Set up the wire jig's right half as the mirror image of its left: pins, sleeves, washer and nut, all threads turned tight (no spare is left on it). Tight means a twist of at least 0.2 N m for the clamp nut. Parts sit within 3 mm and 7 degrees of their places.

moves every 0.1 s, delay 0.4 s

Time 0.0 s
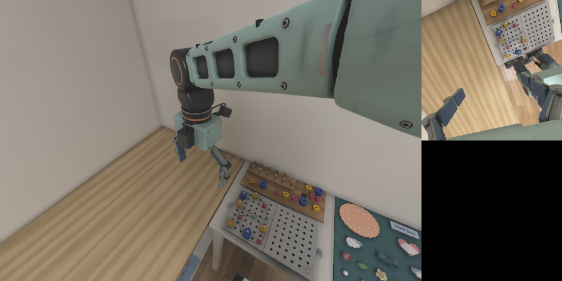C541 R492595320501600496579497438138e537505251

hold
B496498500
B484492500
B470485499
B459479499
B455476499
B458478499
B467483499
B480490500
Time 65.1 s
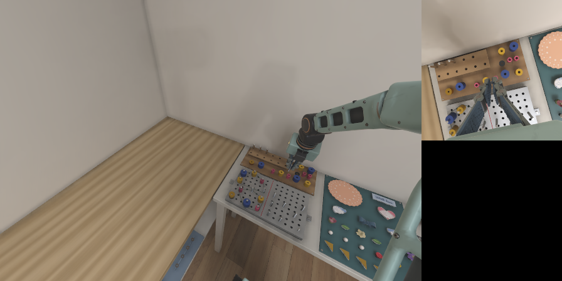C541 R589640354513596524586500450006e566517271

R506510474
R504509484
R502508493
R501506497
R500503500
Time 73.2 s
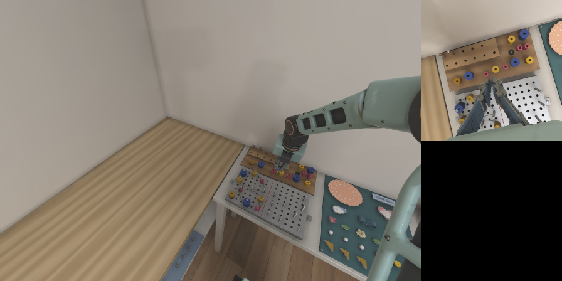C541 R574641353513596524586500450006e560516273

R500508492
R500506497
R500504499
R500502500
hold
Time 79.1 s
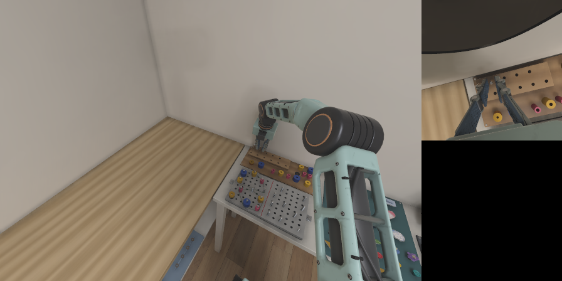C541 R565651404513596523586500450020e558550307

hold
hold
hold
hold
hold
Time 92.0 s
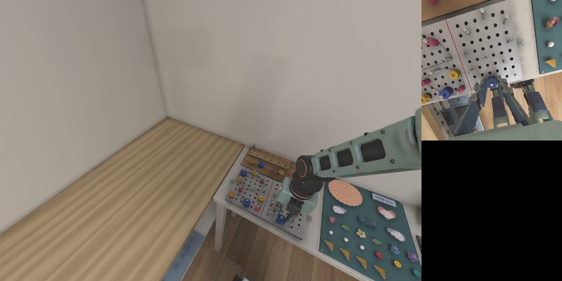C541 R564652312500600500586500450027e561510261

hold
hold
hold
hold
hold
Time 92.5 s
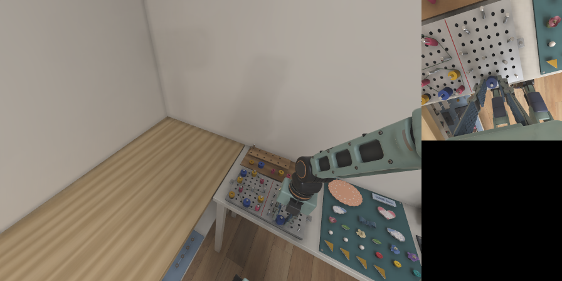C541 R564652312500600500586500450040e561510261

R502486502
R505474505500500500494
R517473516
R531481529
R540489536
R541496537
R540501537
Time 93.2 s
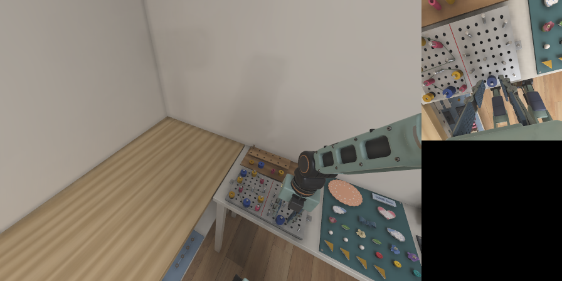C541 R567644316500600501586500450034e560509257

R541504538
R541506537
R539508535
R535510532
R529512527
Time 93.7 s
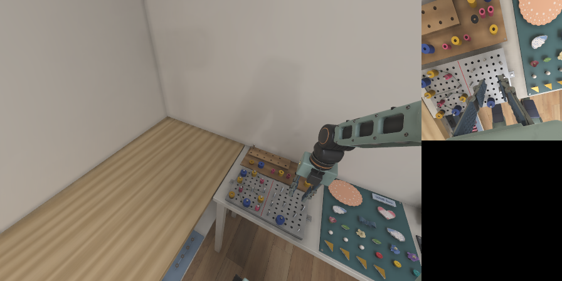C541 R586641333500600499586500450034e573517269

R520512520
R513511513
R506508506
R501506502
R500503500
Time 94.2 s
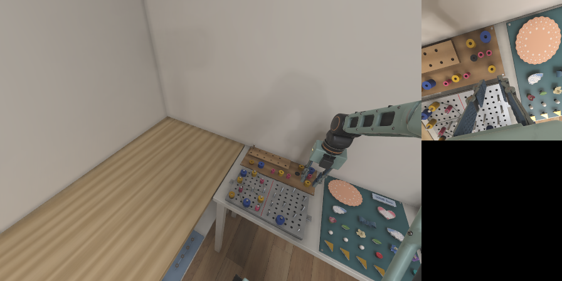C541 R606647351499600499586500450034e583531281

hold
R500500500
hold
hold
R499507500
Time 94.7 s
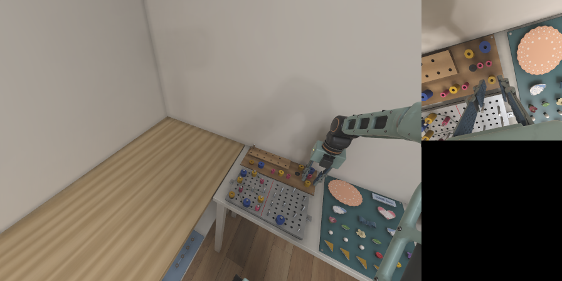C541 R608650353500600500586500450034e584533282

R500513500
R500513500
R500508500
hold
hold
R500500499500500500482
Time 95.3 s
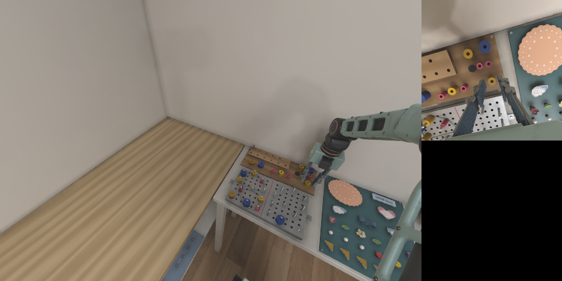C541 R607653353500600500586500450034e584535284

hold
hold
hold
hold
hold
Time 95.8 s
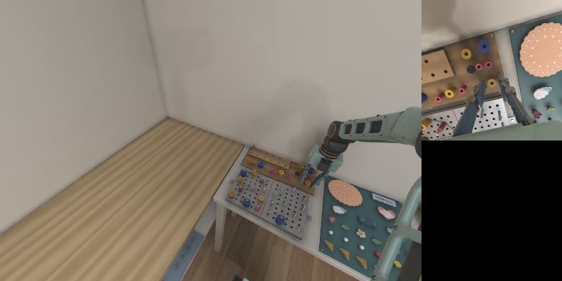C541 R607655353500600500586500450027e585535284

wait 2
R499487498
R495474493
R487470479
R478475465e486468469
R474480458
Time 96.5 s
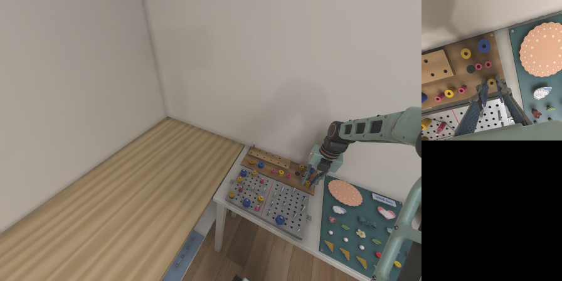C541 R607653352500600500586500450022e584534283

R474486457
R475492459
R478498465
R485504475
R491507485
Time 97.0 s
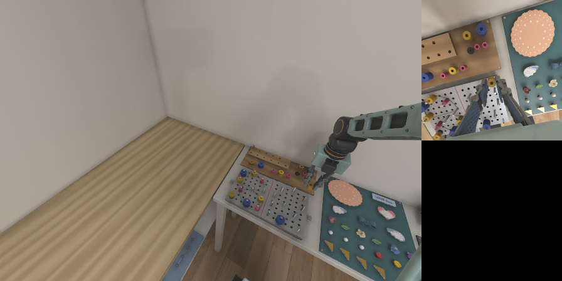C541 R598641337501600501586500450022e575518267

R495508493
R498506498
R500504500
hold
hold
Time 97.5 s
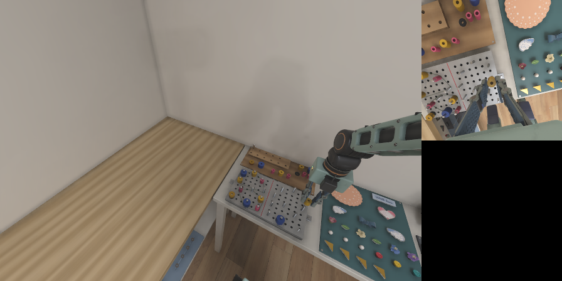C541 R589641323500600500586500450022e570513260

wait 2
R500501500
R500502500
R500504500
R500505500
R500506500
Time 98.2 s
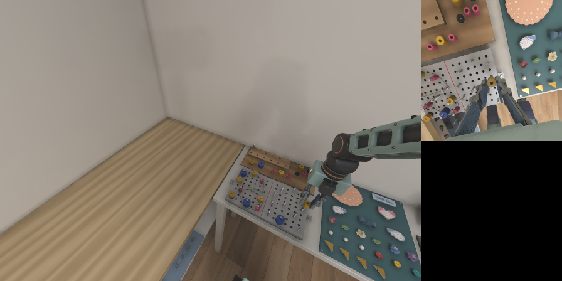C541 R589643322500600500586500450022e570513261

R500506500
R500506500
R500506500
R500506500
R500505500
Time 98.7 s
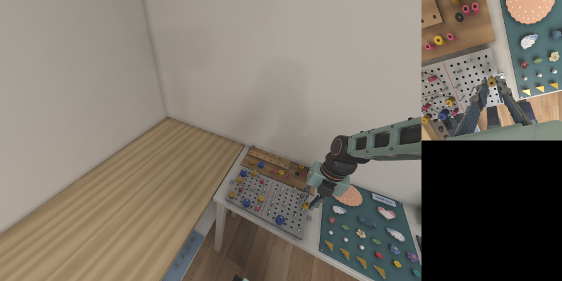C541 R589646323500600500586500450022e571514263

R500505500
R500506500
R500506500
R500506500
R500505500
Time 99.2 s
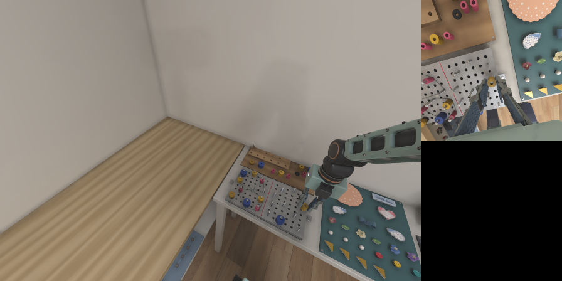C541 R589649322500600500586500450022e572515264

R500505501
hold
R500501500
hold
hold
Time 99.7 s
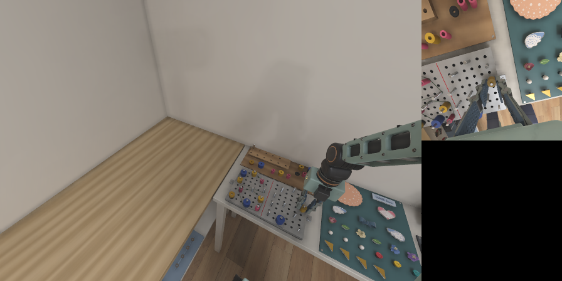C541 R589652322500600500586500450022e573517266

R500500500500500500512
hold
hold
hold
hold
